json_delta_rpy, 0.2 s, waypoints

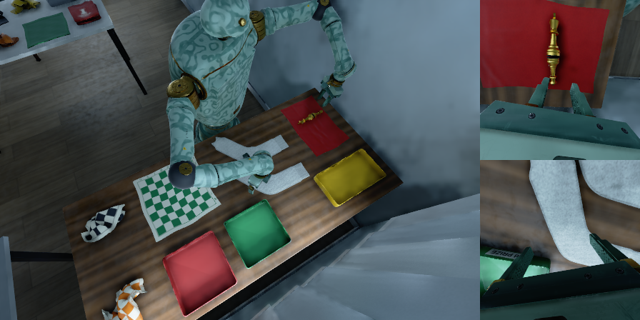R 458 -265 68, 0 0 -100, 0 100 0, 110. L 503 296 100, -9 -15 -98, -81 58 -1, 42. Base. Camera 575 -579 1005, -24 34 -91, 83 56 0

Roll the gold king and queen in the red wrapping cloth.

{"right": {"position": {"x": 0.2, "y": 0.0, "z": -0.7}}, "left": {"position": {"x": 0.2, "y": 0.2, "z": -0.6}}, "base": {"forward": -1.3, "left": -1.6, "turn_left": 0.0}}
